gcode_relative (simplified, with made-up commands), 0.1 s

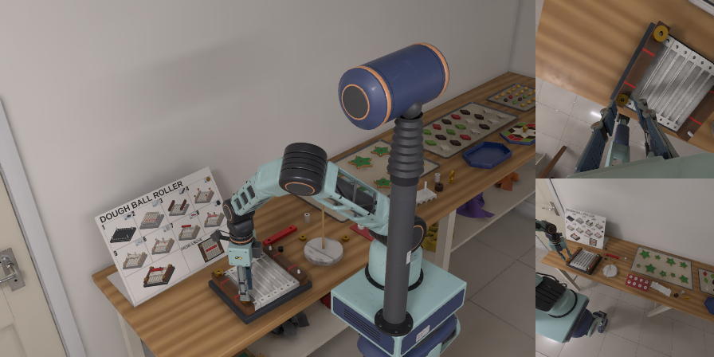R 355 248 104, 1 1 -100, 64 -77 0, 37. Base. Camera -659 923 1210, 68 -52 -52, -64 -77 -6

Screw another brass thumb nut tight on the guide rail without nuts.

G91 G1 X-1.3 Y-7.6 Z6.3 A0.0 B0.0 C6.1 S36.8
